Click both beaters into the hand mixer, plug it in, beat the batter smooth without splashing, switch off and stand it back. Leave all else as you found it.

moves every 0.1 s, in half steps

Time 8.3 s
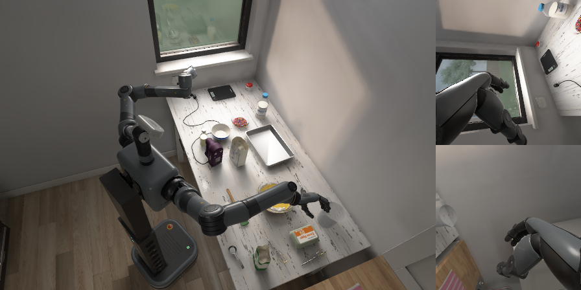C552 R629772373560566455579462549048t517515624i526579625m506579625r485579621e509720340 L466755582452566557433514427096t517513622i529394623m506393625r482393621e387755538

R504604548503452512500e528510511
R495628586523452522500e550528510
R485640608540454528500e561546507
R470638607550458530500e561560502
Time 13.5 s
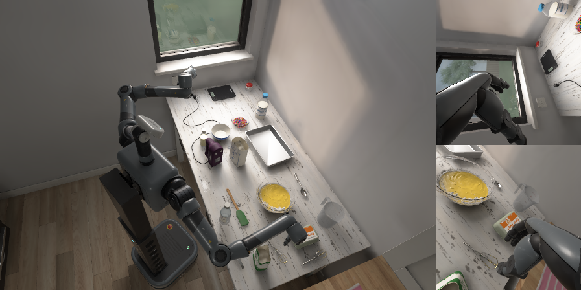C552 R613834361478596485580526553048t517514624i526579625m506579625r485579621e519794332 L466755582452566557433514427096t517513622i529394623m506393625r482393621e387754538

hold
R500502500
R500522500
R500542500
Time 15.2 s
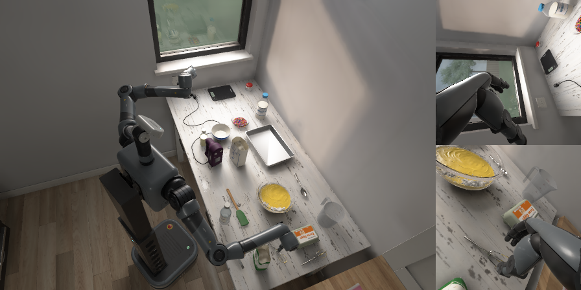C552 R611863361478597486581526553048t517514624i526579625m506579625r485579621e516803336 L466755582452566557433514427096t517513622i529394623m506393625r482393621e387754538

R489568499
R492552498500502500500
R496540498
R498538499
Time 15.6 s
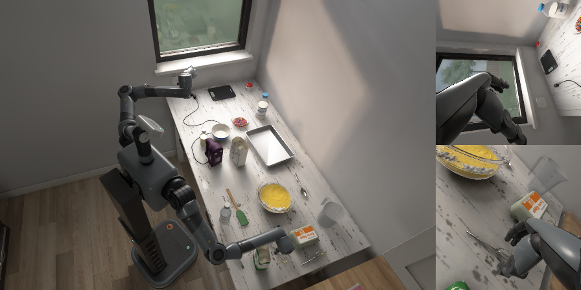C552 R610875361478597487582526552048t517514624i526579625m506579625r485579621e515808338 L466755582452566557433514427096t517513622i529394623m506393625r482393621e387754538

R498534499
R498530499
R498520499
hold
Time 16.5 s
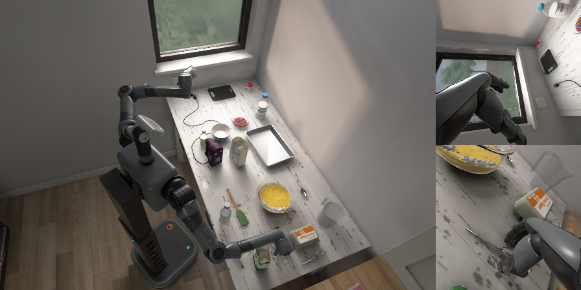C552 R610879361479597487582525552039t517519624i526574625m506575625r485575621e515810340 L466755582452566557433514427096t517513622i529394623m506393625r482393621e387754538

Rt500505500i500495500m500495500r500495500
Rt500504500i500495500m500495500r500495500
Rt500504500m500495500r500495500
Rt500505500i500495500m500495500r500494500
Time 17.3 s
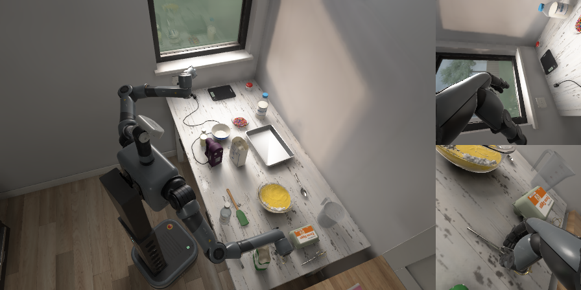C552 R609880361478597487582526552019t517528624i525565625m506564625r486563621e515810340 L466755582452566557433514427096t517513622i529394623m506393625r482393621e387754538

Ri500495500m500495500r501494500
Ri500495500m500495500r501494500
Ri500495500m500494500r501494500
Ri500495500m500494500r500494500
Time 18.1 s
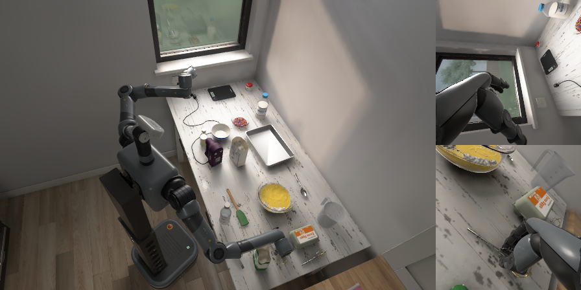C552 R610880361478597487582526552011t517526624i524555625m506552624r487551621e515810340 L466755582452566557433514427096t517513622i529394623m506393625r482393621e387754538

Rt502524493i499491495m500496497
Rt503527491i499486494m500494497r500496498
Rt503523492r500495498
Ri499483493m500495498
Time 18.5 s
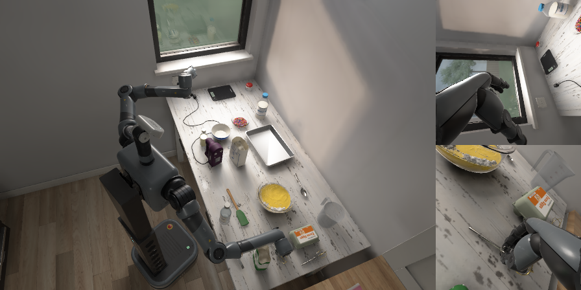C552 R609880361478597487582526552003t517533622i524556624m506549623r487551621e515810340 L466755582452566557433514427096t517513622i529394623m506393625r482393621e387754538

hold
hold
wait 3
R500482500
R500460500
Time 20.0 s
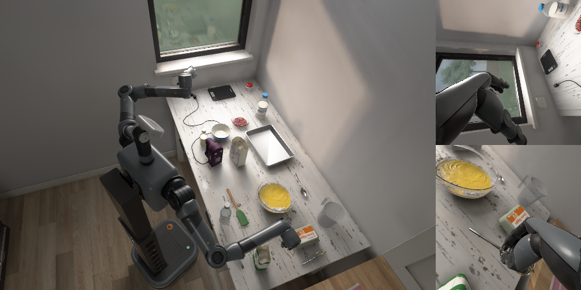C552 R610848361478597487582526552002t517533622i524556625m506548623r487549620e515800333 L466755582452566557433514427096t517513622i529394623m506393625r482393621e387754538

R500480500
hold
Rt502521493i499482492
hold
R498498504e500492496 L501502498498500499500
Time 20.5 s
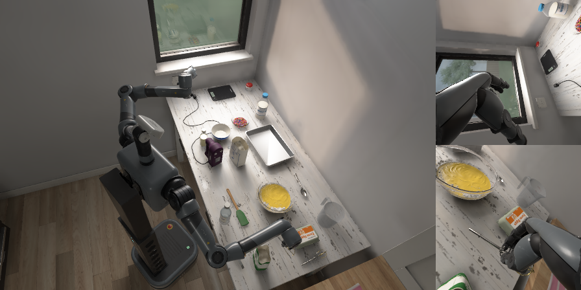C552 R610846361478597487582526552002t517533623i524556625m506548623r487549620e516799332 L466755582452566557433514427096t517513622i529394623m506393625r482393621e387754538

R491490520 L507514490494502495500
R483480541 L516528481487504490500
R473470562 L524542472479506484500
R465464579 L530552465474506481500
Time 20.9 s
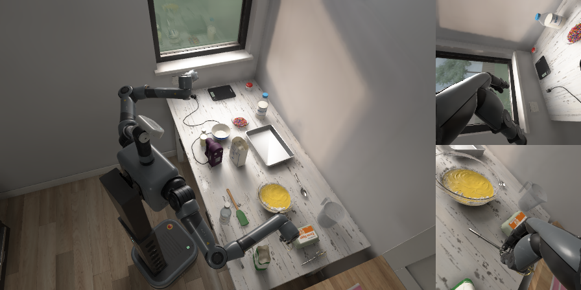C552 R608843367478597487582526552002t517533623i524556625m506548623r487549620e515798331 L469760579456572554432513427096t517513622i529394623m506393625r482393621e387756538

R464460587 L534558461470508479500
R463458589503500499500 L537560460470508479500
R463458589 L535560459471508477500
R463458589 L534560461471508477500
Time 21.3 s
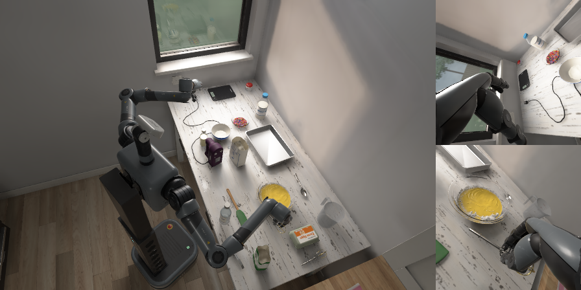C552 R599834389479597488582524552002t517533623i524556625m506548623r487549620e516798332 L478775568474590536429507429096t517513622i529394623m506393625r482393621e387762538

R461458588 L534560461468508478500
R461460588502498501500 L534562461468508478500
R462462590503498499500 L534564461471508477500
R462466590503500499500 L534562461471506477500e485528495
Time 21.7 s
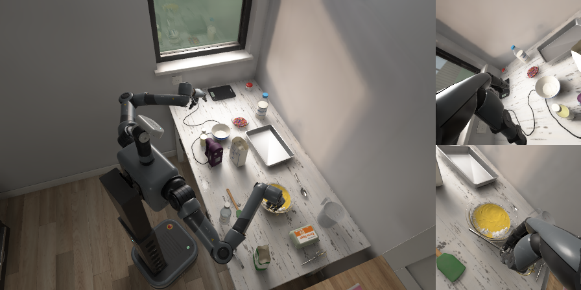C552 R590825408479597488582524553002t517533623i524556625m506548623r487549620e522797336 L486789559490598515426503433096t517513622i529394623m506393625r482393621e385769538

R457474591504500500500 L535562459471506477500
R455482591505498498500 L534562461471508477500
R453490591505498498500 L536564462471508477500
R453496591508498497500 L536564462470508479500
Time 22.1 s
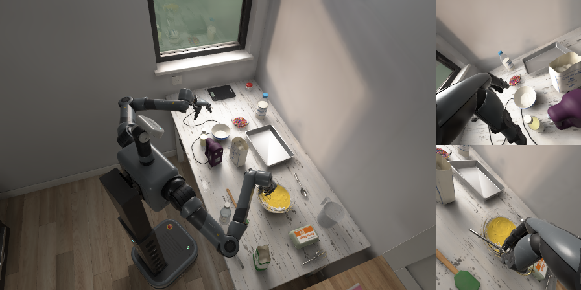C552 R581821428481598490582521554002t517533623i524556625m506548623r487549620e529797344 L495802549507599493423501436096t517513622i529394623m506393625r482393621e383777536

R450506592510498498500 L534564461470508479500
R449516589511498496500 L534566461471508477500
R448524586511498496500 L534566461471508477500
R447530584511500496500 L534566461471508477500
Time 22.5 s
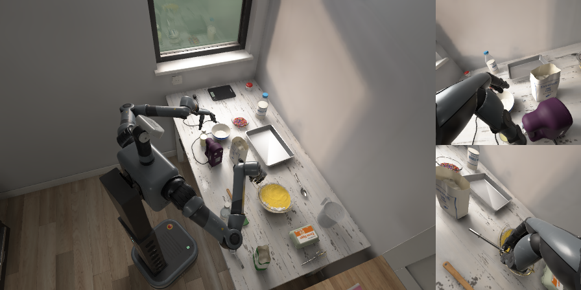C552 R570824448483599497581516556002t517533623i524556625m506548623r487549620e532801352 L503816539521593470419499441096t517513622i529394623m506393625r482393621e383788534

R448536582511498494500 L533562463473506478500
R447542579511498494500 L529554467475504482500
R448544577511498494500 L522542473480504486500
R451542576511498494500 L516530481487504490500
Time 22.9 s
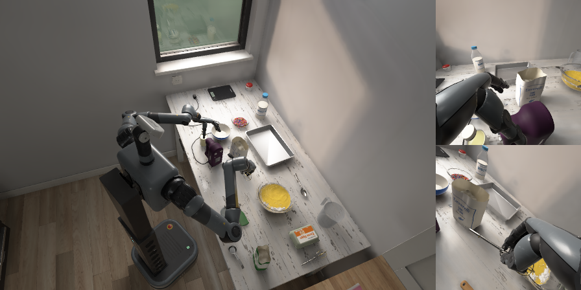C552 R559833466488599504581508558002t517533623i524556625m506548623r487549620e532809362 L510827531531582452417500445096t517513622i529394623m506393625r482393621e384798530

R453538571511498494500t503520493i498481491m500497499 L507516490494502495500
R458534562511498496500
R466526548508498497500 L500500500
R476520533505500498500
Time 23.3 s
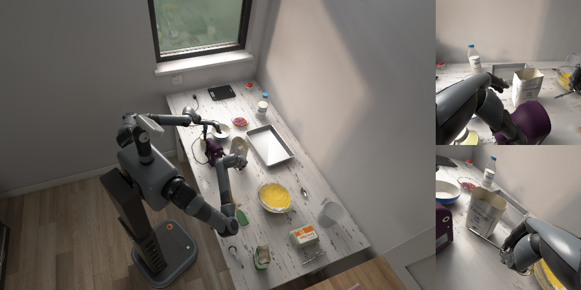C552 R550841480491599510581501559002t517533623i524555625m506548623r487549620e530815371 L511830530533580449416500446096t517513622i529394623m506393625r482393621e384799529

R488510516
hold
hold
hold
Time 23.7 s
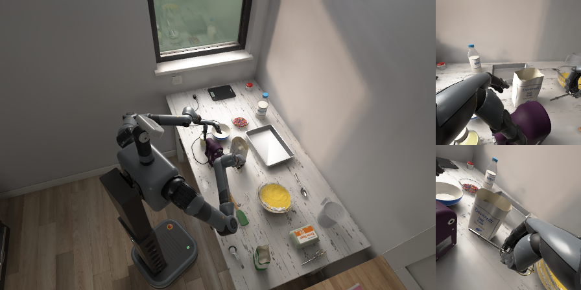C552 R548842482491599512581500559002t517533623i524555625m506548623r487549620e530816373 L511830530533580449416500446096t517513622i529394623m506393625r482393621e384799529

hold
R494508508501500498500t503525490i498478489m500496497r500496498 L504514486
R489516515t505539480i498471483m500492494r500494497 L507532475501500498500
R485520517501500498500t506540478i498470482m500491494 L509542467
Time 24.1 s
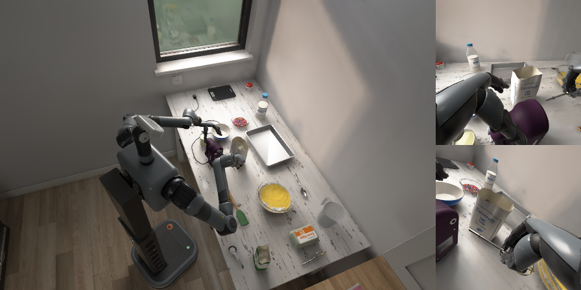C552 R548843483492599512581499559002t517533623i524555625m506548622r487549620e529817374 L511832528533580450416500446096t517513622i529394623m506393625r482393621e385802528

R488518516t506541478i497468481m500491495 L512544466501500498500
R491512509t507540479i497467481e500500504 L513538468
L512534475
L512532479
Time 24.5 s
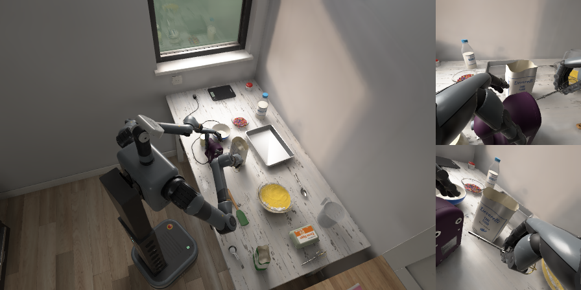C552 R546846486493599512581499559000t516535622i524556625m506547622r487549620e529818376 L514841521534580450416501446096t517513622i529394623m506393625r482393621e387808525

L512532479t500498501i500502501m500503500r500503500
L511528481t500492502i499508501m500508500r501508500
L509524485t500489501i499511501m500512500r501512500
L504516491t500490501i499512500m500512500r501512500
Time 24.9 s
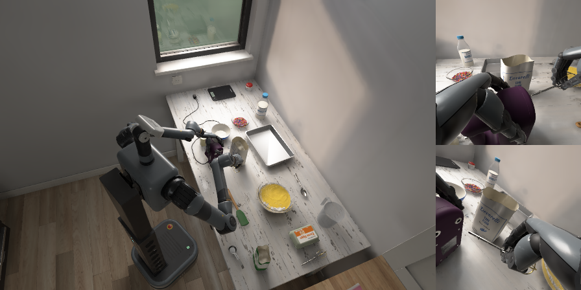C552 R546846486493599512581499559000t516535622i524556625m506547622r487549620e529818376 L517847517534580450416501446090t517507623i528402625m506400625r483401621e389812522

L502506496t500499500i499511500m500512500r501512500
Lt500490502i500505501m500501500r500504500
Lt501468502i499515502m500506500
Lt502446496i498524501m500510500
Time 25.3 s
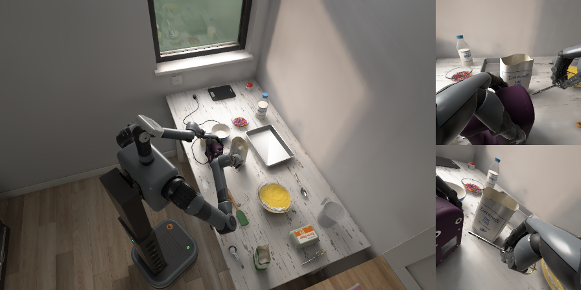C552 R546846486493599512581499559000t516535622i524556625m506547622r487549620e529818376 L517848517534580450416501446085t517507623i528406625m506405625r484410621e389812522

Lt503443492i498530499m500514499
Ri497466480m500492496 Li498532499m500517499r501508500
Lm500518499
Lt504448492i497533499r501509500
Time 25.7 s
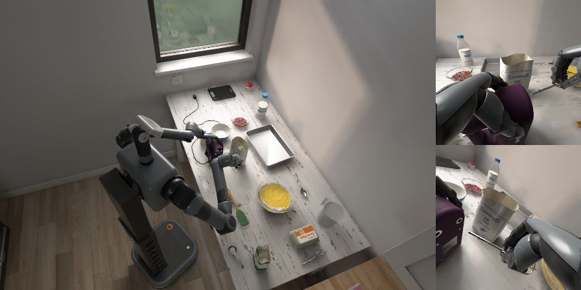C552 R545846486493599512581499559000t516535622i524556625m506547622r487549620e529818376 L517848516534580450416501445081t517501624i528404625m506403625r483409621e389812522

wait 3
R502500501
R504500502
hold
hold
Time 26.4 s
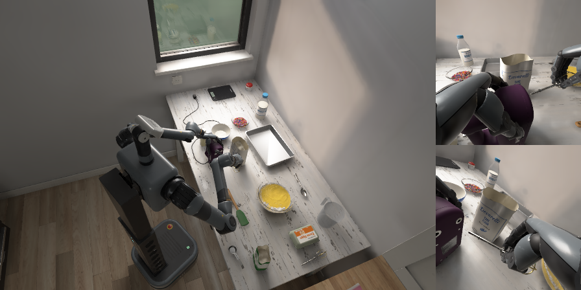C552 R546846486493599512581499559000t516535622i524556625m506547622r487549620e529818376 L517848517534580450416501445081t517502624i528404625m506404625r483409621e389813522

Rt508539480i497465479
hold
R502502501502500501500
R500502504505500503500
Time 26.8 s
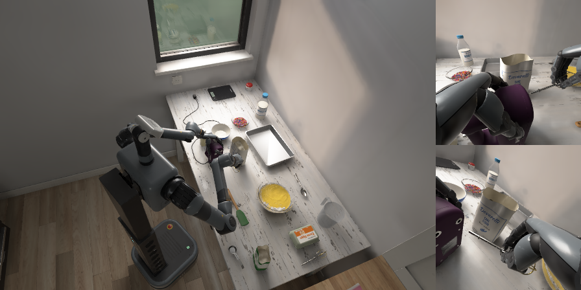C552 R546846486492599513581498559000t517535622i524556625m506547622r487548620e529818376 L517848517534580450416501445081t517502624i528404625m506404625r483409621e389813522

R499502506506500505500
R497502507507500508500
R496502509507500508500
R498502510508502506500
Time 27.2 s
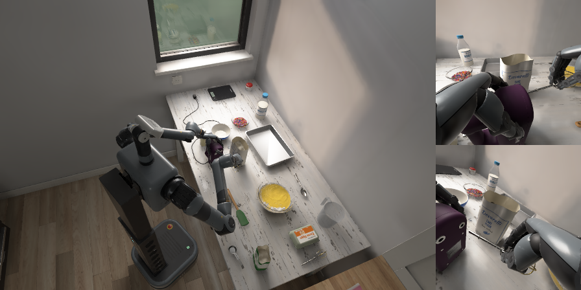C552 R544846488487597519581499559000t517535622i524556625m506547622r487548620e527819375 L517848517534580450416501445081t517502624i528404625m506404625r483409621e389813522

R498502510508502506500
R496502509508500506500
R496502509507500508500
R494502513
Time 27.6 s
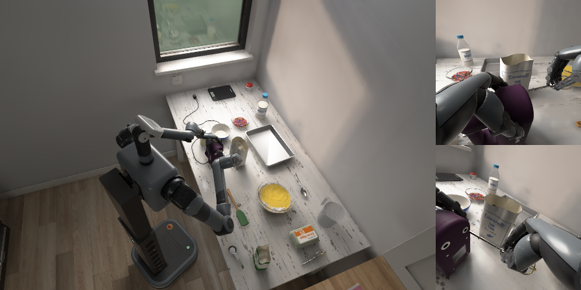C552 R543847490483595524581500558000t517535622i524556625m506547622r487548620e526820375 L517848516534580450416501446081t517502624i528404625m506404625r483409621e389813522

R492502516502500501500
R490500517
R491500515i497465478r500496498
R496502509
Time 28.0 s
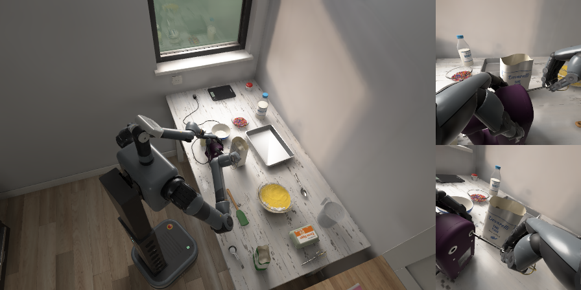C552 R541847493483595525581500558000t517535622i524556625m506547622r487548620e525821378 L517848517534580450416501446081t517502624i528404625m506404625r483409621e389812522

hold
R502500501
hold
Re507494499
Re528474493 Lt505447492
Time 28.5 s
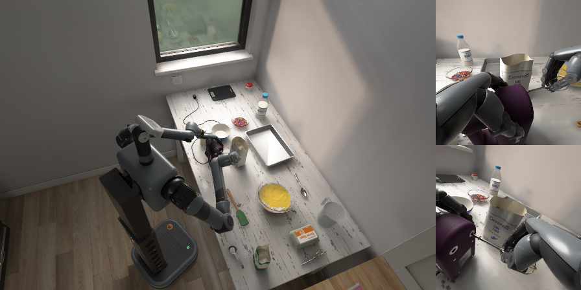C552 R541847494483595525581499558000t517535622i524556625m506547622r487548619e526821378 L517848517534580450416501446081t517501624i528404625m506404625r483409621e389813522

R502500501e547454489
R502502501i497464477r500497499e551442491
Re550438493
Re546438497
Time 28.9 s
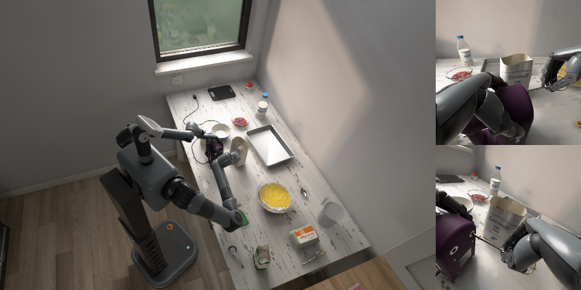C552 R541847494483595525581499558000t517535622i524556625m506547622r487548620e536810376 L517848517534580450416502446081t517502624i528404625m506404625r483409621e389812522

Re529456498
hold
hold
hold
R495500506
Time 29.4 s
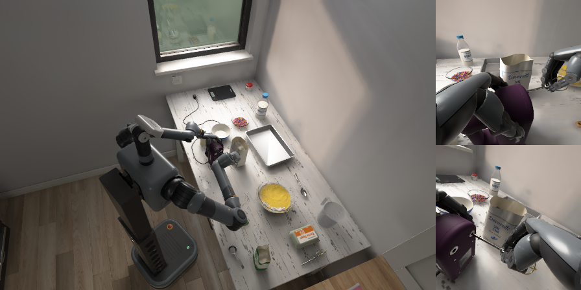C552 R541847494483595525581499558000t517535622i524556625m506547622r487548620e540804376 L517848517534580450416502446081t517501624i528404625m506404625r483409621e389812522

R491498514
R490498517
R486498520 L503502499
R488500521 L504502497
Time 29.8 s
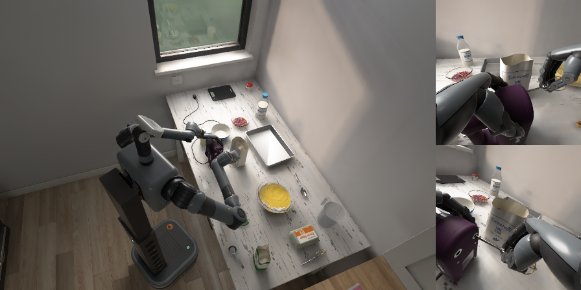C552 R540846496483595525582499558000t517535622i524555625m506547622r487548620e539805379 L517848517534580450416502446081t517501624i528404625m506404625r483409621e389812522

R487500523 L504502495
R481500522501498503500 L505502494
R477500520 L506502492
R476500522t509542476i498471484m500490494r500495498
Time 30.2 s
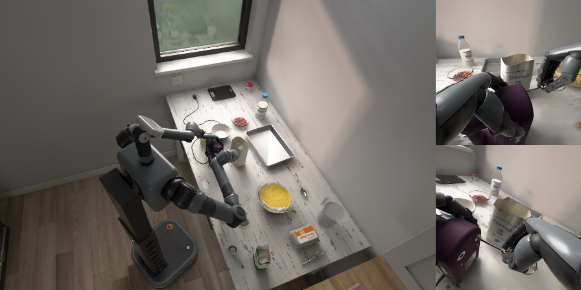C552 R539846498483595525582500557000t515535622i524556625m506547622r487549620e539806382 L517848517534580451417502445081t517502624i528404625m506404625r483409621e389813521

R482502520 L505502489
L508502488
hold
hold
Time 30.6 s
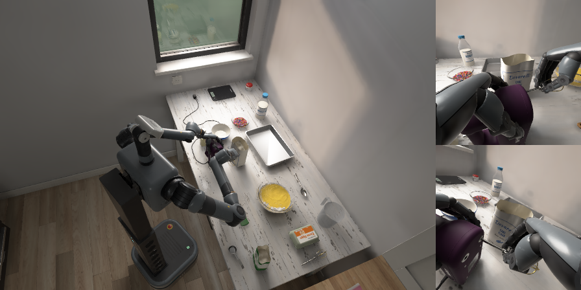C552 R538846499483595525582500557000t513536621i524557625m506548623r487549620e539806383 L517848517534580451417502444081t516501624i528404625m506404625r483409621e389813521

R494502504 L503502493
R496502498 L502502496t506448493r500509500
R502502492 L501502498
R503502488
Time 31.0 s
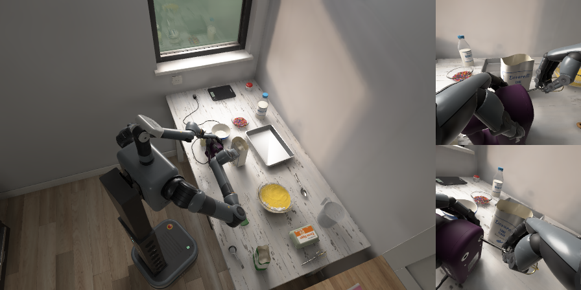C552 R538846499482595525581500558000t514536621i524557625m506548623r487549620e539806381 L517848517534580450416502445081t518501624i528404625m506404625r483409621e389813521

R505502489
Rt509540478i497468483 L501502498
R506502492 L501502498
hold
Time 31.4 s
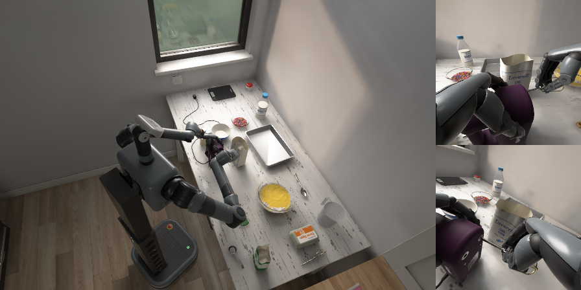C552 R538846498482595526581500559000t515536621i524558626m506548623r487549620e539806380 L517848517534580450416502446081t518502624i528404625m506404625r483409621e389813521

Rt506531485i498475488m500491495r500496498
Rt502511497i499491497m500497499r500499499
Rt500499500i500501500m500501500r500501500
Rt500499500r500501500
R504502497t499499500i500501500m500502500r500502500
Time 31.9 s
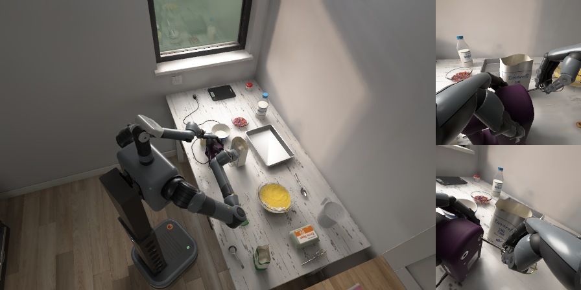C552 R538846497482595525581500559004t516534622i525560626m506549623r487550620e539806380 L517848517534580450416502446081t518502624i528404625m506404625r483409621e389813521

Rt499499499i500501499m500502500r500503500e506494501
Rt500495500i501506499m500508501r499509501
Rt501487501i501512498m500520502r498521501 Lt503448492
Rt501482502i502517498m500528501r497529501 L501502498
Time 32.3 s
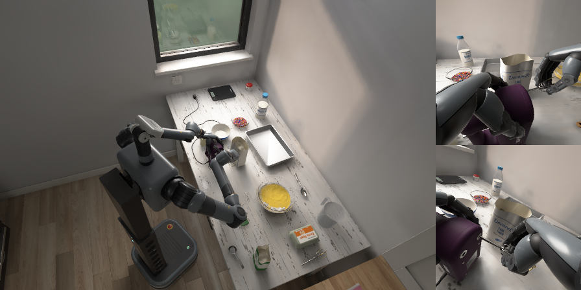C552 R538846497482595525581500558015t515529622i525565625m506556623r486558620e540805380 L517848517534580450416502446081t518502624i528404625m506404625r484410621e389813522

Rt501486501i501512499m500526499r498524499
Rt501494501i500505501m500521499r499515499
Rt501500500i500500501m500503501r500501500
Rm500496501r500496501
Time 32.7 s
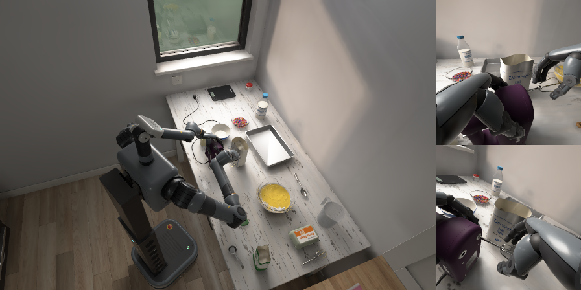C552 R538846497482595525581500558047t517516624i526577625m506583623r484582620e540805380 L517848517534580450416502445081t518501624i528404625m506404625r483409621e389813521

Rm500493501r501494501
R501496498t500501500
R504478495
R510454489 Lt502460497i498525500m500514499r500506500
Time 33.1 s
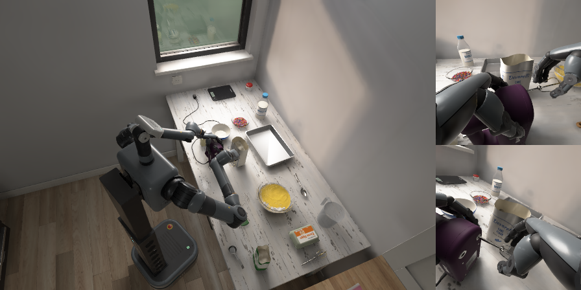C552 R538846497482595525581500558042t517517623i526576625m506577624r485576621e540804380 L517848517534580450416502445081t518501624i528404625m506404625r483409621e389813521

R517432477497500501500 Lt500487501i499509501m500505500r500502500
R528420464494500504500 Lt500501500i500499500m500499500r500499500
R540424453489498508500 Lt500501500i500499500r500499500
R551436442486498511500e520432458 Lt500501500i500498500m500498500r500498500
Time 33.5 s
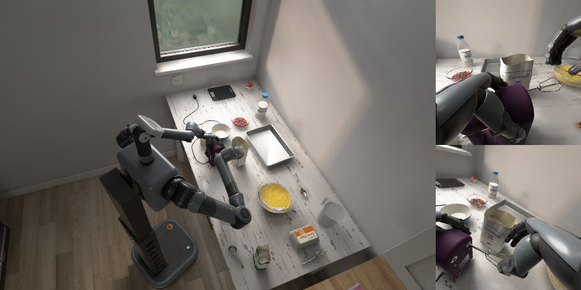C552 R543831491480595522581503558042t517518623i526576625m506576624r485576621e544795374 L517848517534580450416502445085t518504623i528403625m506402625r483408621e389813521

R561452431481498513500 Lt500501500i500498500m500498500r500497500
R565464427478498514500 Lt500504500i500496500m500494500r499493500
R568468426479498517500 Lt500509498i501493499m500492500r499489500
R567470428479498517500 L499496502t499507499
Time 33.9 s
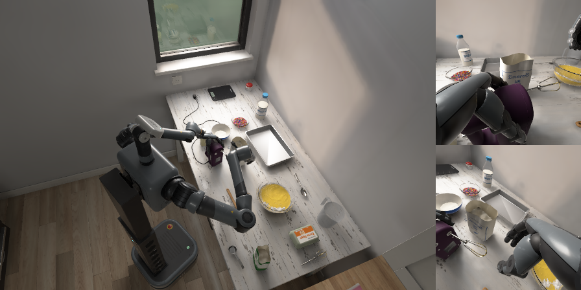C552 R558820474469595507579522557042t517518623i526576625m506576624r485576621e546782365 L517848517534580450416501446096t518509623i529397624m506396625r483401621e389813521

R560474433480498515500 L493482510r499493500
R553476443481498513500 L488464521r500496500
R541480455484498510500 L482444529e483460527
R528488469489500508500 L478430532
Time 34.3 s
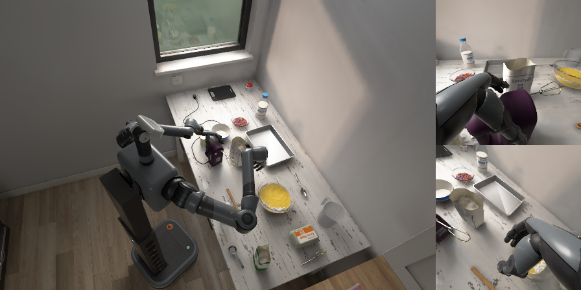C552 R569815460459591494575537555042t517518623i526576625m506576624r485576621e546775362 L515841520534580450416502446096t517513622i529394623m506393625r482393621e387808525

R515494483 L483426527
R505498494 L487432518
R501500498 L492446512
L494460508
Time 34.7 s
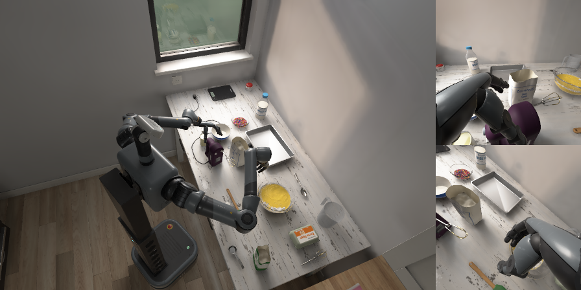C552 R571814458458590493575539554042t517518623i526576625m506576624r485576621e546774362 L512827525534580450416501446096t517513622i529394623m506393625r482393621e384800529

L497478505
hold
hold
hold
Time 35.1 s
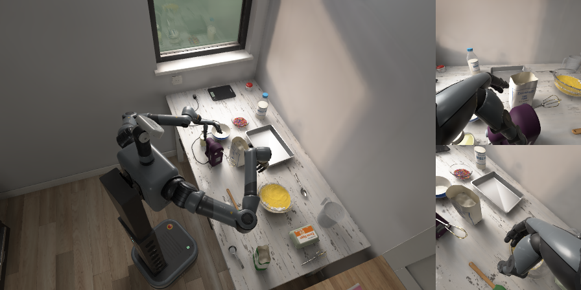C552 R571814458458590493575539554042t517518623i526576625m506576624r485576621e546774362 L511824525534580450416501446096t517513622i529394623m506393625r482393621e384799530

hold
hold
R498500499
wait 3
B500500502
B500500507
B500500516
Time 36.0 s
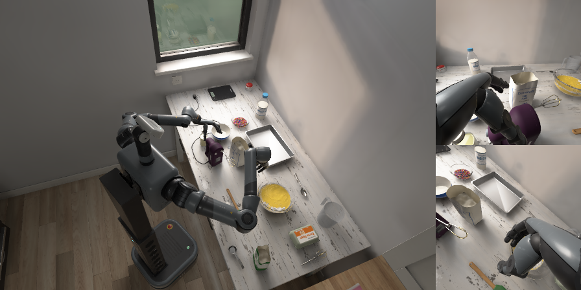C552 R571814459458590492574539554042t517518623i526576625m506576624r485576621e546774362 L511824526534580450416501445096t517513622i529394623m506393625r482393621e383799529

B500500526
L496500503 B500500534
R496498503 B500500541
R496498503 B500500547
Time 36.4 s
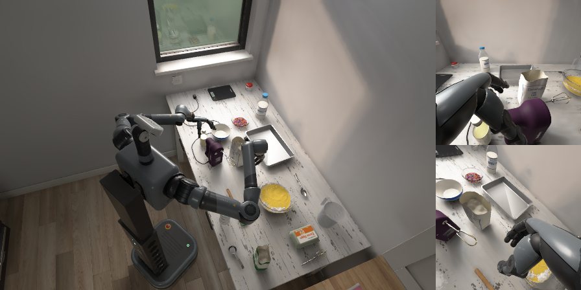C552 R566814472459590488569539561042t517518623i526576625m506576624r485576621e551774374 L499824534538580454422501438096t517513622i529394623m506393625r482393621e372799525

B500500554
R499500502 L498500499 B500500560
B500500565
R497500501498498499500 B500500570
